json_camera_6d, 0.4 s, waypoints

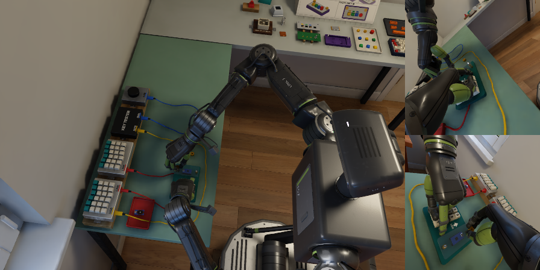R -89 118 1221, -6 59 80, -88 35 -32, 5, tips 15 37 124, 24 54 125, 6 61 126, -10 43 56, -22 42 51. L -55 224 1200, -3 46 89, -9 89 -46, 0, tips 33 -78 94, 29 -113 120, 6 -40 64, -10 -38 59, -22 -38 55. Base. Camera 1140, 4 -55 -84
{"right": {"position": [-0.089, 0.118, 1.221], "rotation": [0.469, 0.728, -0.500, -0.881, 0.347, -0.321], "gripper": 0.005, "thumb": [0.015, 0.037, 0.124], "index": [0.024, 0.054, 0.125], "middle": [0.006, 0.061, 0.126], "ring": [-0.010, 0.043, 0.056], "little": [-0.022, 0.042, 0.051]}, "left": {"position": [-0.055, 0.224, 1.200], "rotation": [0.996, 0.091, -0.013, -0.087, 0.886, -0.456], "gripper": 0.000, "thumb": [0.033, -0.078, 0.094], "index": [0.029, -0.113, 0.120], "middle": [0.006, -0.040, 0.064], "ring": [-0.010, -0.038, 0.059], "little": [-0.022, -0.038, 0.055]}, "base": [0.000, 0.000, 0.000]}

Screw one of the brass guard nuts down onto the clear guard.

{"right": {"position": [-0.091, 0.115, 1.225], "rotation": [-0.182, 0.815, -0.550, -0.981, -0.190, 0.044], "gripper": 0.000, "thumb": [0.014, 0.038, 0.123], "index": [0.023, 0.054, 0.124], "middle": [0.006, 0.056, 0.123], "ring": [-0.010, 0.042, 0.058], "little": [-0.021, 0.041, 0.052]}, "left": {"position": [-0.055, 0.231, 1.207], "rotation": [0.996, 0.090, -0.011, -0.083, 0.864, -0.497], "gripper": 0.000, "thumb": [0.033, -0.079, 0.094], "index": [0.027, -0.099, 0.124], "middle": [0.006, -0.040, 0.064], "ring": [-0.010, -0.038, 0.059], "little": [-0.022, -0.038, 0.054]}, "base": [0.000, 0.000, 0.000]}
